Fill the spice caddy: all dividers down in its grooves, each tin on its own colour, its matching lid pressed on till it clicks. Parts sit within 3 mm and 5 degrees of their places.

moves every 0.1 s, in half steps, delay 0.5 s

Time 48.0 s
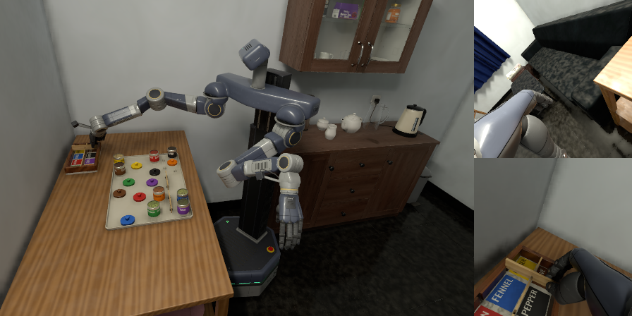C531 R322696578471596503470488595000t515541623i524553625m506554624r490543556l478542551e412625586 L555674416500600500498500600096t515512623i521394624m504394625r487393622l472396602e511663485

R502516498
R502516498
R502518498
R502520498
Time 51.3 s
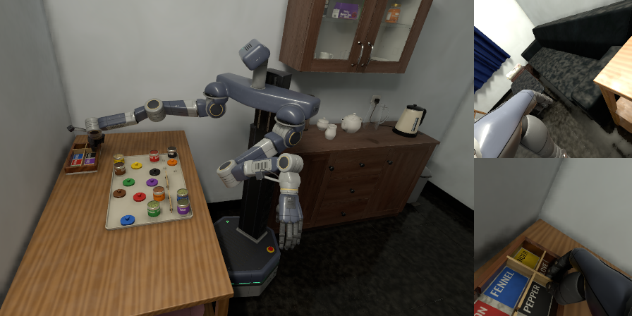C531 R322701579482598504471491595000t515541623i524553625m506553624r490543556l478542551e413635573 L555674416500600500498500600096t515512623i521394624m504394625r487393622l472396602e511663485

Rt500499500i500501500m500501500
R504498498t500498500i501502500m501502500
R506478498t500497500i500503500m500503500
R512456497500496500500t500493500i500507500m500507500r500499502l500499501
R527454492498490500500t501493500i500508499m500508500r500498504l500499503
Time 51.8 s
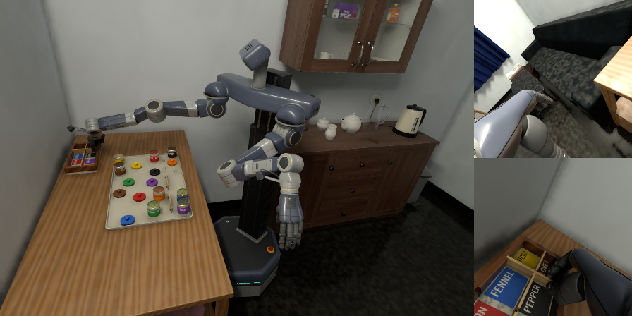C531 R322701578482598504471491595000t514540623i524553625m505554624r490543556l478542551e413636573 L555674416500600501498499600096t515512623i521394624m504394625r487393622l472396602e511663485

R539464487498486502500t501494501i499507500m500508501l501498506e502438572
R543472485498486502500i499503500m500502501r500499506l500499504e507446561
R543476483498484502500e508454549
R556480476498476502500i500499500r500499504l500500502e516450555
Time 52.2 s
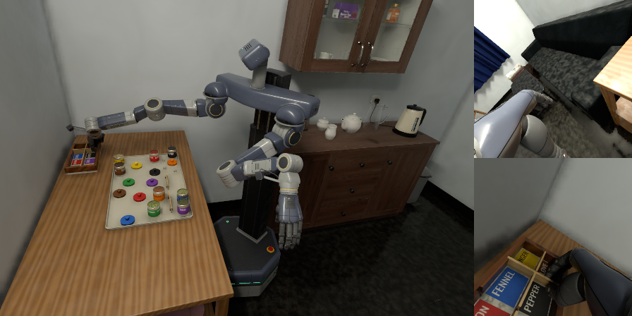C531 R322697578483598503469491595007t514536624i525558625m506559624r490543556l478542551e412631578 L554674416500600501498499600096t515512623i521394624m504394625r487393622l472396602e511663485

R575484468496470502500r500499503e521446560
R589486465496466502500r500500502e527454564
R593486461496464502500r500500502l501500502e529476566
R594490459494462502500e529490564
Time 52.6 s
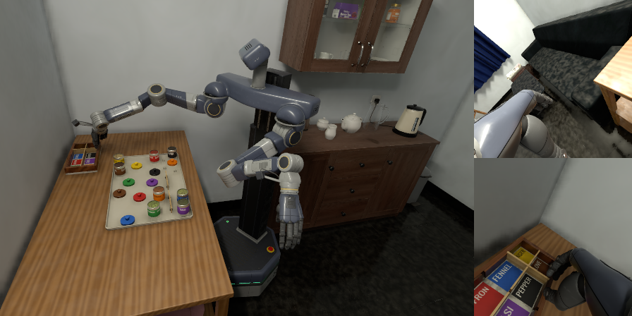C531 R330691575481598500459492591019t515530624i524564625m506564625r490541562l478540556e413618593 L555674416500600500498500600096t515512623i521394624m504394625r487393622l472396602e511663485

R592494459494462502500e527502560
R592494459494462502500
R591498461494464500500l500499501
R591500461494464500500
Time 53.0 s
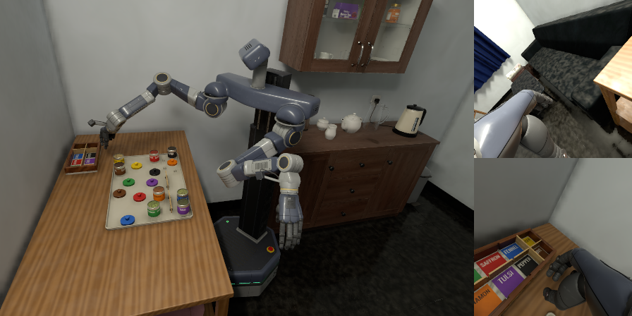C531 R348688567480598493438493578019t515530625i524564625m506564625r490540565l478540558e419608607 L555674416500600500498500600096t515512623i521394624m504394625r487393622l472396602e511663485

R592500459494462502500e520490526
R589500461494462502500e519490520
R589502461494464500500e515496519
R589500461494464498500e511500513
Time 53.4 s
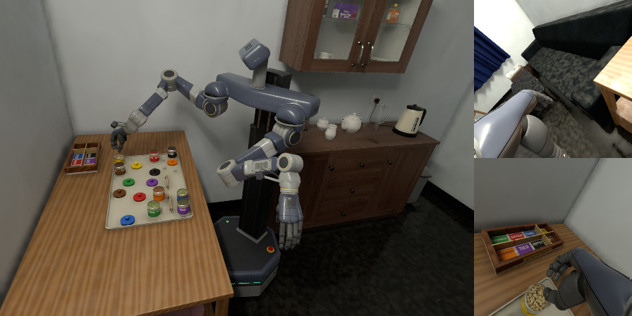C531 R368687559482597483419495558019t515530625i524564625m506564625r490540566l479539559e424607619 L555674416500600500498500600096t515512623i521394624m504394625r487393622l472396602e511663485

R589500461494462498500e511502515
R589502463494462500500e507506511
R589502463494464500500e502508504
R589500461494464498500e498510500
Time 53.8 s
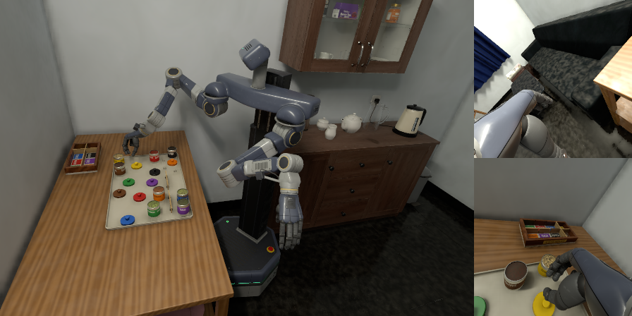C531 R387687550487596475406497534019t515530625i524564625m506564625r490540566l479539560e428606624 L555674416500600501498499600096t515512623i521394624m504394625r487393622l472396602e511663485

R589502461496464498500e492514497
R585502461496464498500e489516491
R581504462494466498500e485518487
R566508471496472498500
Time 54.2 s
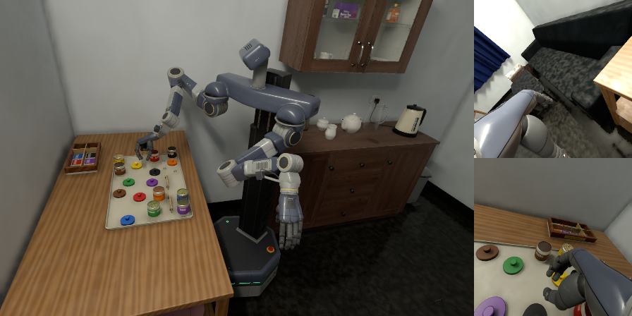C531 R405687542495595469400498510019t515530625i524564625m506564625r490540566l479539560e430606626 L555674416500600500498500600096t515512623i521394624m504394625r487393622l472396602e511663485

R548514480498482498500
R527512490498490498500
R510504497
R504500500
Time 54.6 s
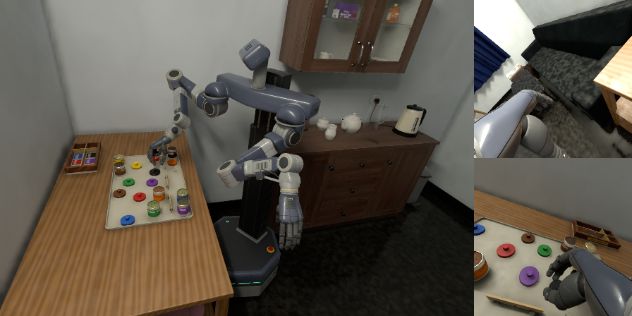C531 R426688533507594466402499480019t515530625i524564625m506564625r490540566l479539560e428610625 L555674416500600500498499600096t515512623i521394624m504394625r487393622l472396602e511663485

hold
hold
R500512500
R498530500
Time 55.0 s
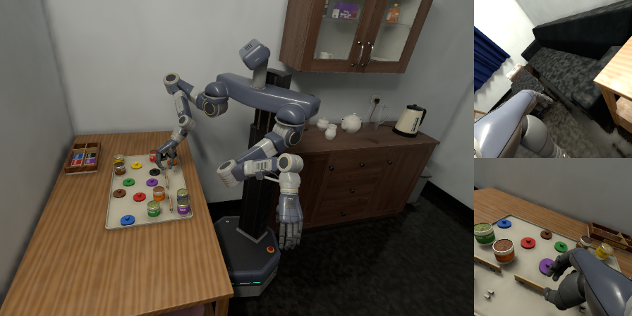C531 R433690530511593465404500471019t515530625i524564625m506564625r490540566l479539560e426614623 L555674416500600501498499600096t515512623i521394624m504394625r487393622l472396602e511663485

R498542500500498502500
R500546502e494542498
R502538502
R502528500
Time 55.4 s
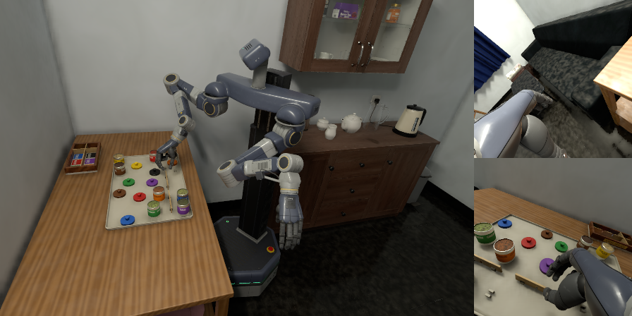C531 R433691530511593466404501471019t515530625i524564625m506564625r490540566l479539560e425616623 L555674416500600500498500600096t515512623i521394624m504394625r487393622l472396602e511663485

R502516500
hold
hold
Rt500502500i500499500m500498500
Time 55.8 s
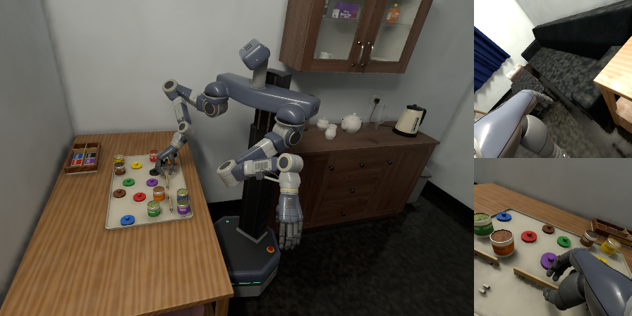C531 R432701530511593466405500470019t515530625i524564625m506564625r490540566l479539560e424625623 L555674416500600500498500600096t515512623i521394624m504394625r487393622l472396602e511663485

Rt500506500i500496500m500495500
hold
Rt500505500i500496500m500495500
Rt500505500i500496500m500495500
Rt500505500i500496500m501500500
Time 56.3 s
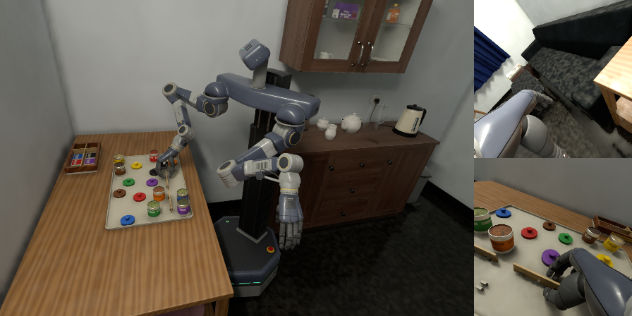C531 R432703530511593466405500470018t515530625i524563625m506563625r490540566l479539560e424627623 L555674416500600500498500600096t515512623i521394624m504394625r487393622l472396602e511663485

Rt500505499i500495500m500501499
Rt500505499i500495500
Ri499499499m500497499
Rt502522491i497491496m499488496r500501498l500501498
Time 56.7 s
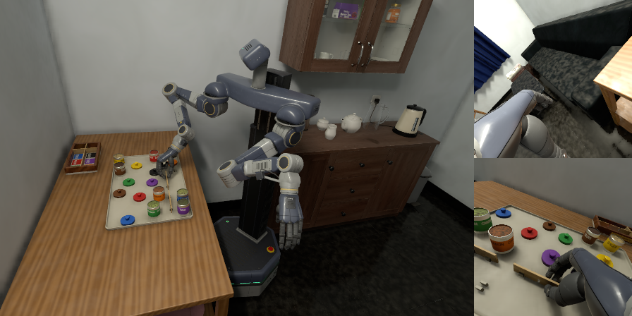C531 R432703530511593466405500470008t515536625i524559625m506559626r490540566l479539560e424627623 L555674416500600500498500600096t515512623i521394624m504394625r487393622l472396602e511663485

Rt505537480i496483492m499481491r500500497l501500497
Rt507542473i495478489m498480489l501501497
Rt505535480i496482491m500485492r500500497l501501497
R494486506500504500500i494481490r500500497
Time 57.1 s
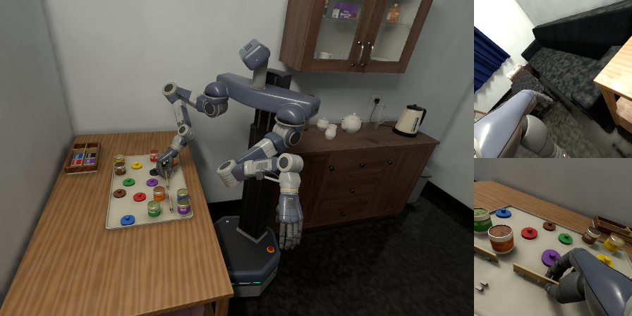C531 R432703530511593466405500470003t515539625i524555626m506559625r490540566l479539560e424627623 L555674416500600500498500600096t515512623i521394624m504394625r487393622l472396602e511663485

R485464507500508500500t504536478i495480490m498485491r500500497l500500498
R463454513500516500500t505538477i497480490m496484491r500500497l500500498e508446507
R440458521500526500500t504541474i494480490m497482489l500500498e511442509
R426464526500532500500t505541473i494479489m499481488r500501497l500501498
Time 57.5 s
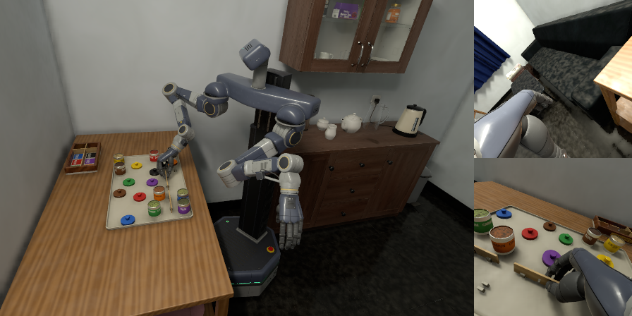C531 R432703530511593466405500470000t516543624i524556625m507554624r490540563l479540556e424627623 L555674416500600501498499600096t515512623i521394624m504394625r487393622l472396602e511663485

R419470530500536500500l500501498
R417476530500536500500t507540474r500501498e508472503
R417478530500536502500
R417476530500534502500
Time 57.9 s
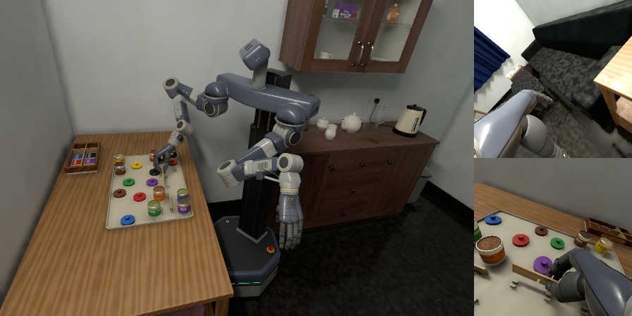C531 R424695532507593465402500482000t515543624i524555625m507555625r490540560l479540554e426617625 L555674416500600500498500600096t515512623i521394624m504394625r487393622l472396602e511663485

R417476530500534500500t508540474r499501499l500501499e500484494
R417478530502536500500e493484487
R420482528502536500500e487494481
R420488526500536502500r500502499e484500479
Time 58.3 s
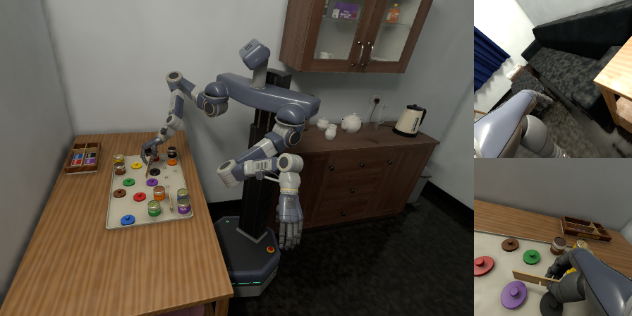C531 R405689538497593464400500509000t514543623i524555625m506556625r490541557l478541552e429611626 L555674416500600500498500600096t515512623i521394624m504394625r487393622l472396602e511663485

R418494528500536502500e482504478
R418496528500536500500e480508476
R420498528500536500500e478512472
R420498528500536502500e476516468
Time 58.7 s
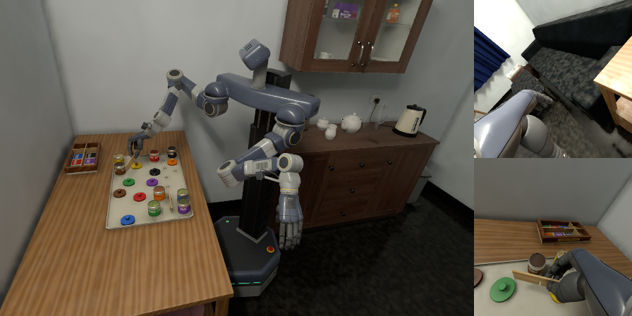C531 R386685545488594467406500535000t514543623i524555625m506556625r490542556l478542551e428609624 L555674416500600500498500600096t515512623i521394624m504394625r487393622l472396602e511663485

R418498528502536502500e475518464
R418500528502534500500e473520458
R420504528500534500500e474520454
R420506528500536502500e472524446
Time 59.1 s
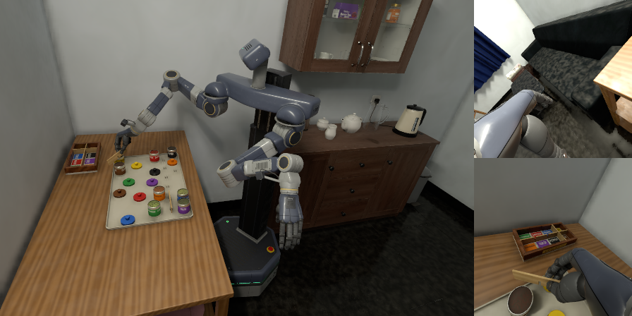C531 R367684550480593471419501559000t514543623i524555625m506556625r490543556l478542551e424610619 L555674416500600500498500600096t515512623i521394624m504394625r487393622l472396602e511663485

R418506526500536502500e473530440
R420508526500534500500t509539474i494478488m499479487e471534430
R424512526500532500500e476538426
R440514521502526502500e481538430
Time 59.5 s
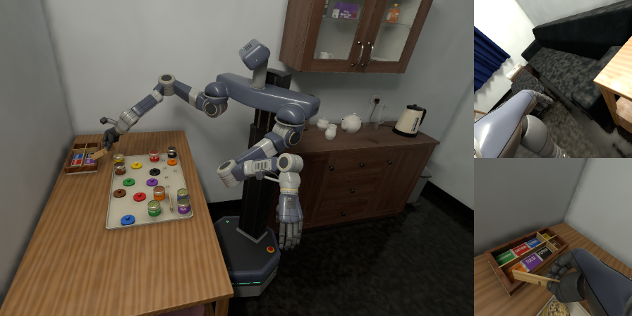C531 R348685557473594478437500578000t514543623i524555625m506556625r490543556l478542551e419614611 L555674416500600500498500600096t515512623i521394624m504394625r487393622l472396602e511663485

R461516515502518502500e488530443
R479512508500510502500
R494502504500504502500
hold
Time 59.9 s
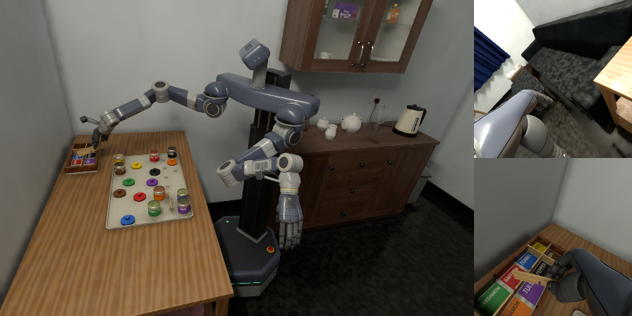C531 R332687561469594484457501590000t514543623i525555625m506556625r490543556l478542551e415619601 L555674416500600500498500600096t515512623i521394624m504394625r487393622l472396602e511663485

hold
hold
hold
R504500500500502504500
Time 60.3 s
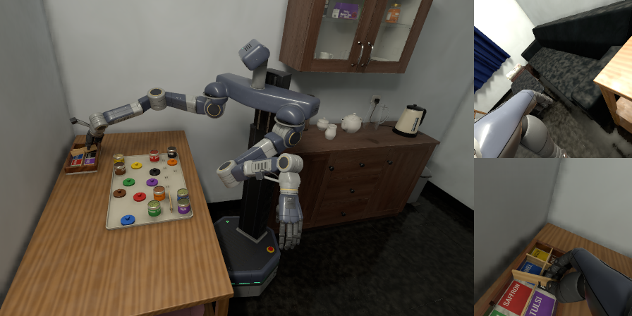C531 R323691564467594488468500595000t515543623i525555625m506556625r490543556l478542551e412626589 L555674416500600500498500600096t515512623i521394624m504394625r487393622l472396602e511663485

R504502496501506514500
R505506492500510522500
R507508491502512526500
R507508491502512524500
R503508492501506516500t510539475i494477488m499479486
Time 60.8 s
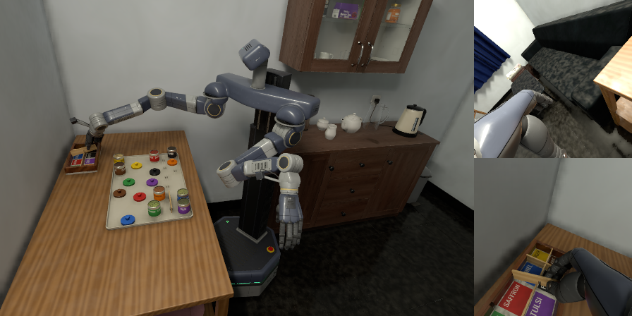C531 R323691564465593489469500595000t515543623i525555625m506556625r490543556l478542551e412626589 L555674416500600500498500600096t515512623i521394624m504394625r487393622l472396602e511663485

R500508498
R496504502500500502500
R496504506
R496504506
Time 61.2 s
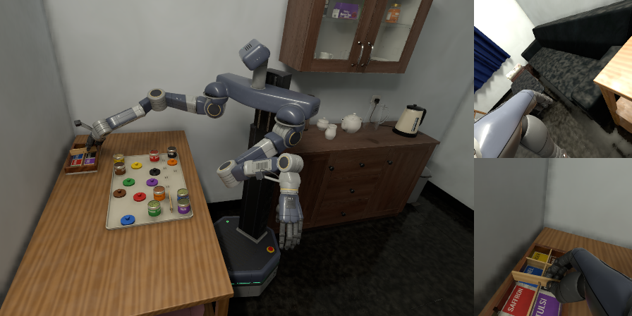C531 R324692563449586493477494597000t514543623i525555625m506556625r490543556l478542551e412627589 L555674416500600500498500600096t515512623i521394624m504394625r487393622l472396602e511663485

R496504506
R498504504
R500504500
R502504496
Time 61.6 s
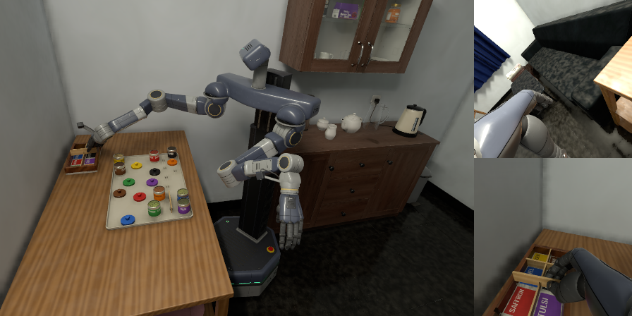C531 R324693563447584494478493597000t514543623i523555625m505556624r490543556l478542551e412628589 L555674416499600500498500600096t515512623i521394624m504394625r487393622l472396602e511663485

R502502494
R502502496
R502502500
R500502504
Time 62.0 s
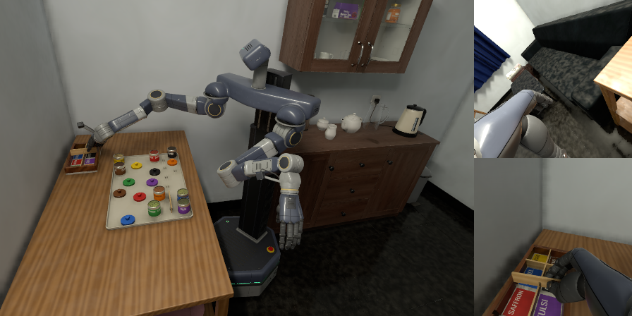C531 R324693563447584494478493597000t514543623i523555625m505556624r490543556l478542551e412628589 L555674416500600501498499600096t515512623i521394624m504394625r487393622l472396602e511663485

R500502506
R500504502
R502508500
R502510498
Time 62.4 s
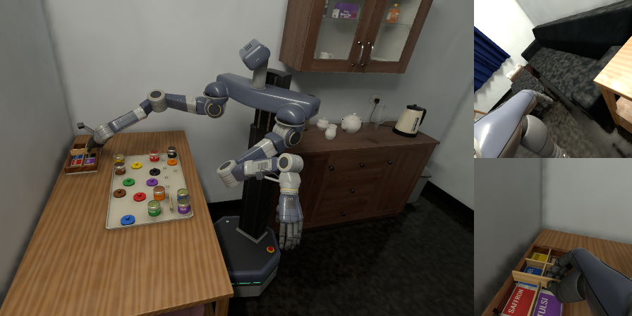C531 R324694563446584494478493597000t514543623i523555625m505556624r490543556l478542551e412628589 L555674416500600500498500600096t515512623i521394624m504394625r487393622l472396602e511663485

R502512498
R502514498
R502516500
R502498500500500500500t509538476i495476486
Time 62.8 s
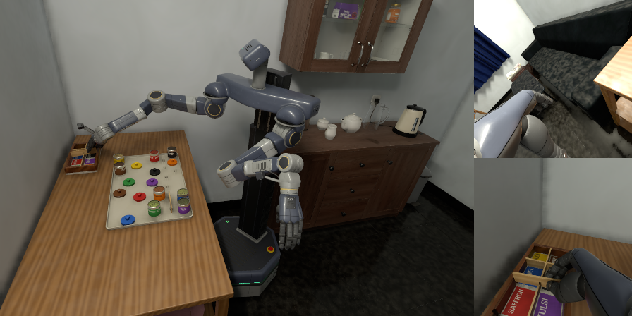C531 R324695563447584494478493597000t514543623i523555625m505556624r490543556l478542551e412629589 L555674416500600500498500600096t515512623i521394624m504394625r487393622l472396602e511663485

hold
hold
hold
hold
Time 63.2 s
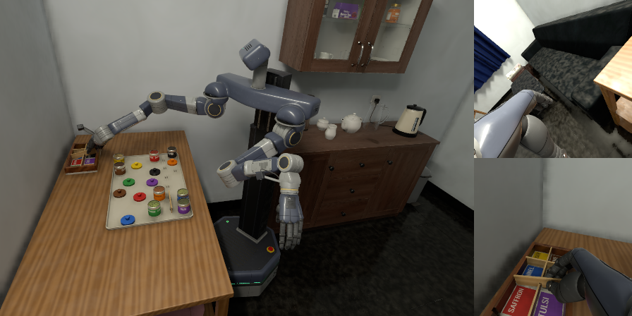C531 R323696563446584494478493597000t515543623i523555625m505556624r490543556l478542551e412630588 L555674416499600500498500600096t515512623i521394624m504394625r487393622l472396602e511663485

hold
hold
R506500500498500506500
R506498500497500512500
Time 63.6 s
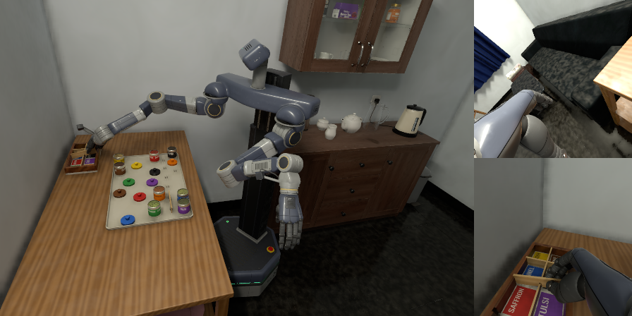C531 R323695563447584494478493597000t515543623i524555625m505556624r490543556l478542551e412630588 L555674416500600501498499600096t515512623i521394624m504394625r487393622l472396602e511663485

R506498500499500518500
R504498500498500520500
R504500498499500516500
R504502498499500510500
R502500500498500506500
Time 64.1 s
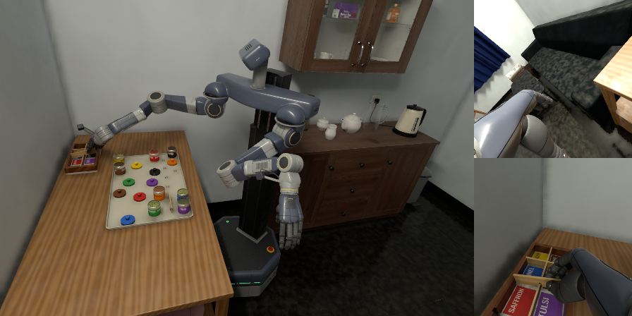C531 R323695563444583493478493597000t515543623i524555625m505556624r490543556l478542551e412630590 L555674416500600500498500600096t515512623i521394624m504394625r487393622l472396602e511663485

R500500504498500504500
R502500504500500504500
R504502498
R504506498500500504500
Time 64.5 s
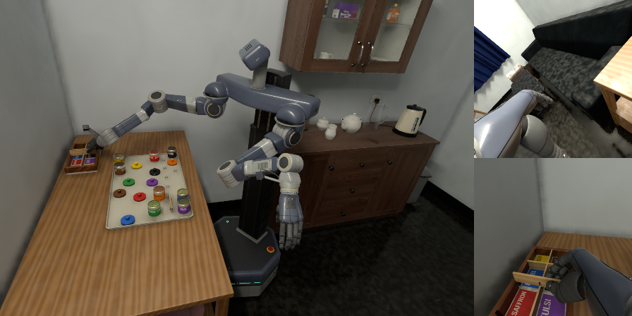C531 R324695563435576492478491597000t515543623i524555625m505556624r490543556l478542551e412630592 L555674416500600500498500600096t515512623i521394624m504394625r487393622l472396602e511663485

R504508500498500506500
R504508502498500506500
R504508502498500504500e504522506
R502508502500500502500
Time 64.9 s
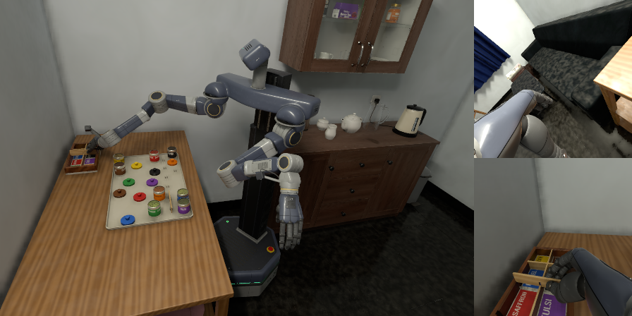C531 R324696563433574492479492597000t515543623i524555625m505555624r490543556l478542551e413631592 L555674416500600500498500600096t515512623i521394624m504394625r487393622l472396602e511663485

R502508502502500496500
R502506500503500492500
R502508500503500490500
R502508500503500490500
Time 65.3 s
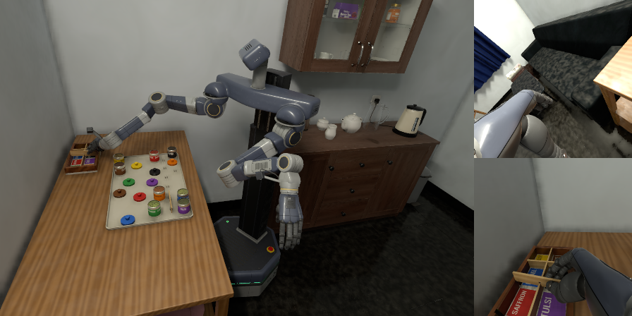C531 R324698563431571491479492597000t515543623i524555625m505556624r490543556l478542551e413633593 L555674416500600500498500600096t515512623i521394624m504394625r487393622l472396602e511663485

R500510500503500486500
R500510498505500482500
R500512498505500482500
R502510500503500486500
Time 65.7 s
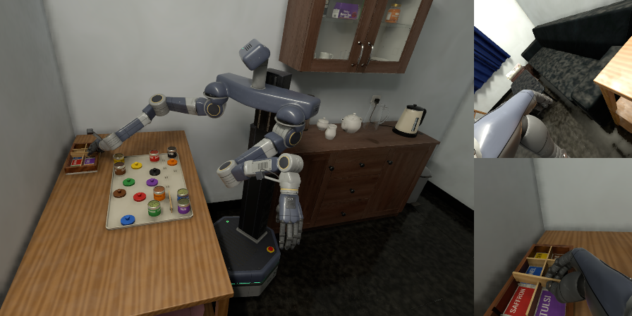C531 R324699563433574492478492597000t515543623i524555625m505556624r490543556l478542551e413635592 L555674416500600500498500600096t515512623i521394624m504394625r487393622l472396602e511663485

R502508500501500492500
hold
hold
Rt505524489i496485493m500487493
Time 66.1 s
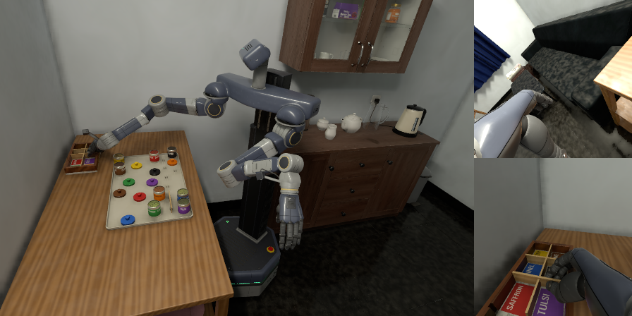C531 R324701563441581495478490597000t515543623i524555625m505556624r490543556l478542551e413635588 L555674416500600500498500600096t515512623i521394624m504394625r487393622l472396602e511663485

Rt501504499i499497499m500498499
R504504498t500499500i500501500m500501500
R504500498t500498500i501502500m499502500
R504480498t500497500i501503500m499503500
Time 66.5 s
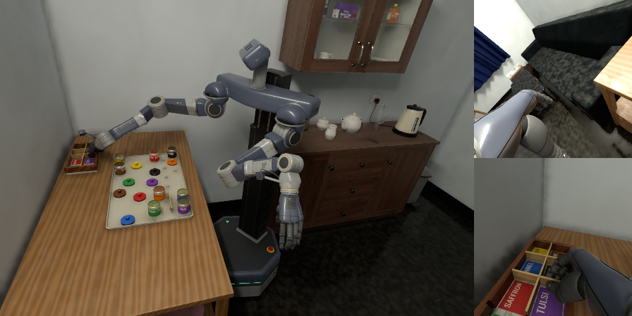C531 R324701563445584496477490597000t516543623i524555625m505556624r490543556l478542551e413636587 L555674416500600500498499600096t515512623i521394624m504394625r487393622l472396602e511663485

R510458495500496498500t500492500i500506500m500506500r500499501l500499501
R534446481500488496500t500482500i500515500m501515500r500500503e500456528
R559450465501478492500t500476500i500522500m501522500r500499504l501498505
R574464452501470490500t500474500i500524500m501526499r500498507l501499503
R578478448503468488500i500515500m501515500l501498506e508470531
